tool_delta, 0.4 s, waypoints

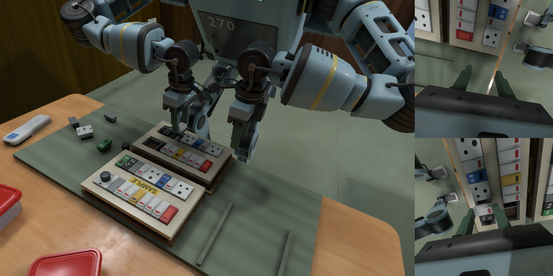R -44 414 574, 0 100 0, -47 0 -88, 42. L 120 375 480, 0 100 0, 47 0 88, 52. Base. Camera 519, 6 62 78, 100 -9 0

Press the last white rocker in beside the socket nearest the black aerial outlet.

R499499515500500500489
